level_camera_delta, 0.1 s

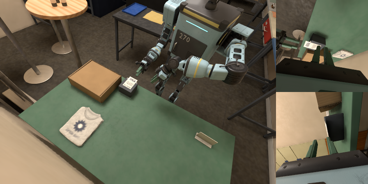R 78 800 772, -51 -1 -86, 0 100 -1, 32. L 180 695 611, -49 87 0, -22 -12 -97, 13. Base. Camera 900, 8 81 58, 99 -10 0

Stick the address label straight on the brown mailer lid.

R495514492 L500500500
